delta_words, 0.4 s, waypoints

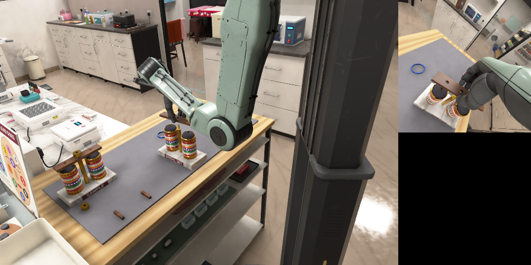R -119 517 1010, 0 100 2, 61 -1 80, 28, tips 20 29 149, 31 76 150, 9 76 150, -13 50 72. Base. Camera 723, -4 51 86, 100 7 0

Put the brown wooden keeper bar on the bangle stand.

R left 3 down 10 near 4 tipnear 1 cw 3 close 15t501507499i500496499m500496499r500500500 B500500500
